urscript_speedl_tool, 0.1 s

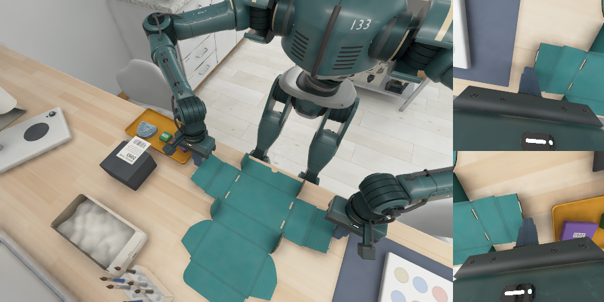R -121 598 356, -7 99 -10, -86 0 50, 0. L 257 599 132, -5 99 -11, -86 1 50, 0. Base. Camera 646, -4 83 55, 100 5 0

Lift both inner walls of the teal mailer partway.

speedl(in_tool([-0.008, 0.056, 0.094, 0.00, 0.00, 0.00]), a=5) # right
rq_move(254) # right
speedl(in_tool([-0.013, -0.054, 0.095, 0.00, 0.00, 0.00]), a=5) # left
rq_move(255) # left
set_base([0.000, 0.000, 0.00])
